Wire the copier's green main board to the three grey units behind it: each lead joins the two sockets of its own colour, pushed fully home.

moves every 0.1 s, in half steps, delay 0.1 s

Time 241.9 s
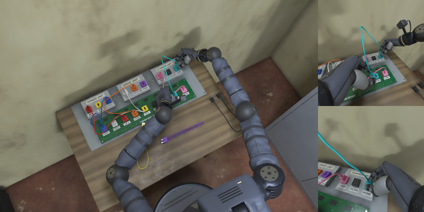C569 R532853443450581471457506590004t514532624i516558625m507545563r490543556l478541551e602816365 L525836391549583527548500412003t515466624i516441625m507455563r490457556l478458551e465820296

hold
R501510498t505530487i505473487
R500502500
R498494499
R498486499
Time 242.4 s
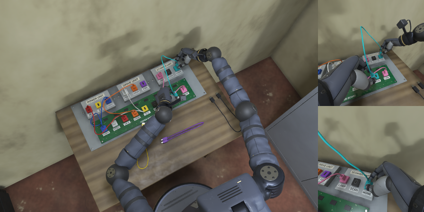C569 R532853443451582470457507590004t515533624i517558625m507545563r490543556l478541551e602816365 L524836392549583527548500412003t515466624i516441625m507455563r490457556l478458551e465820296

hold
hold
hold
hold
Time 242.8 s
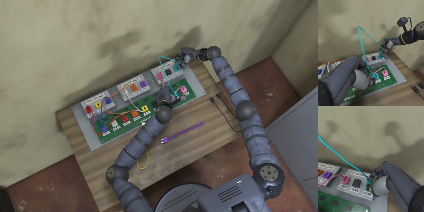C569 R531852443451582470457507590004t515533624i517558625m507545563r490543556l478541551e603816365 L524836392549583527548500412003t515466624i516441625m507455563r490457556l478458551e465820296

hold
Rt506530487
hold
hold
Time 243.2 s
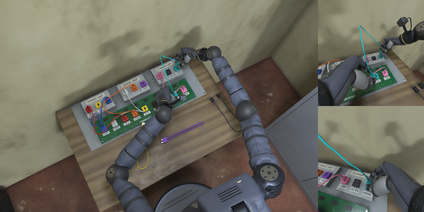C569 R531852443451582470457507590004t515533624i517558625m507545563r490543556l478541551e603816365 L525836392549583527548500412003t515466624i516441625m507455563r490457556l478458551e465820296

R501504498500498500500
R503508499
R503510499
R501512498
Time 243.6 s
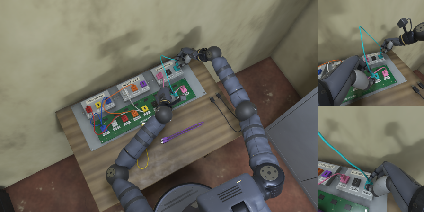C569 R532853443451582470456507589004t515533624i517558625m507545563r490543556l478541551e602816365 L525836392549583527548500412003t515466624i516441625m507455563r490457556l478458551e465820296

R501512498
R501514498499498497500
hold
hold
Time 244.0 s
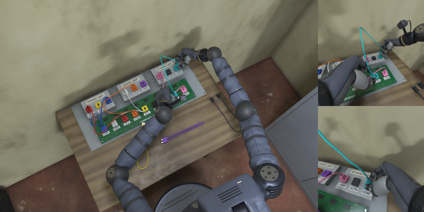C569 R532854443451582470455506589004t517533624i517558625m507545563r490543556l478541551e602816365 L525836392549583527548500412003t515466624i516441625m507455563r490457556l478458551e465820296

hold
Lt504465483
hold
hold
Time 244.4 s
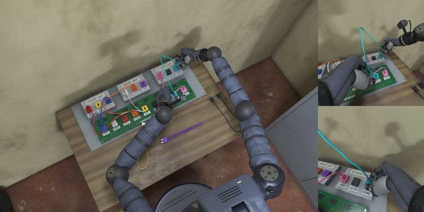C569 R532854443451582470455506589004t517533624i517559625m507545563r490543556l478541551e602816365 L525836392549583527548500412003t515466624i516441625m507455563r490457556l478458551e465820296

R499506497
R499498497
R499492497
R498486499
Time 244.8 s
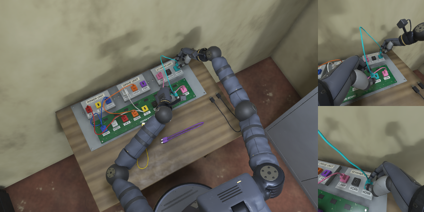C569 R532853443452582469455507589004t516533624i517559625m507545563r490543556l478541551e602815365 L524836392549583527548500412003t515466624i516441625m507455563r490457556l478458551e465820296

R500488500
hold
hold
hold
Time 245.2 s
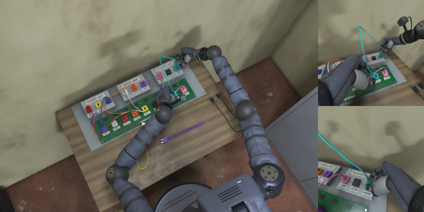C569 R532852443452582469455507589004t516533624i517559625m507545563r490543556l478541551e602815366 L524836392549583527548500412003t515466624i516441625m507455563r490457556l478458551e465820296

hold
hold
R501504498504498502500
R501510498507496503500
R500512500507496503500
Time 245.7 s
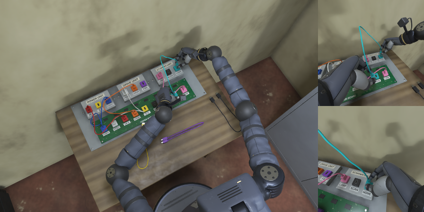C569 R532853443452582470454505589004t516533624i517559625m507545563r490543556l478541551e602815365 L524836392549583527548500412003t515466624i516441625m507455563r490457556l478458551e465820296

R500508500505496502500
R501510498
R501512498
R501514498500500500500
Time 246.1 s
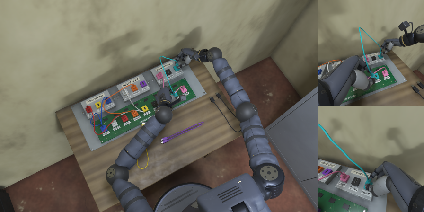C569 R532854443451582472452501588004t517533624i517559625m507545563r490543556l478541551e603817365 L525836392549583527548500412003t515466624i516441625m507455563r490457556l478458551e465820296

R501516498
hold
hold
hold
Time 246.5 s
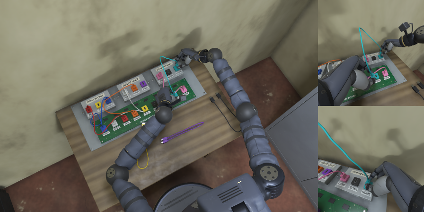C569 R532854443450582472452501588004t517533624i517559625m507545563r490543556l478541551e603818365 L525836392549583527548500412003t515466624i516441625m507455563r490457556l478458551e465820296

hold
hold
R502518496500498500500t503534484i506468483
R502522496t503535483i506467482
R502526495i506466482
